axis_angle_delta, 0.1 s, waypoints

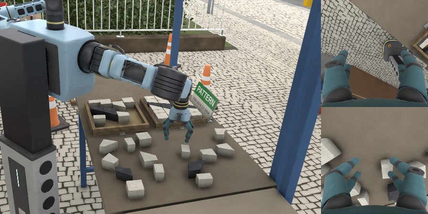R 315 -399 913, 0 1 -100, 51 -86 -1, 66, tips 19 -41 131, 19 41 131, -19 41 131, -19 -41 131. L 352 404 1090, 0 0 -100, 0 -100 0, 112, tips 19 66 131, 19 -66 131, -19 -66 131, -19 66 131. Base. Camera -761 -1058 1646, 74 52 -44, 60 -80 7

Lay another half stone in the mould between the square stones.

right position: -0.9 -5.1 -1.0; rotation: -0.07 0.01 1.00 7.0; gripper: 6.6; thumb: 0.0 -0.1 0.0; index: 0.0 0.0 0.0; middle: 0.0 0.0 0.0; ring: 0.0 -0.1 0.0
left position: 0.0 0.0 0.0; rotation: 0.90 0.39 0.20 0.2
base: 0.0 -0.1 0.0
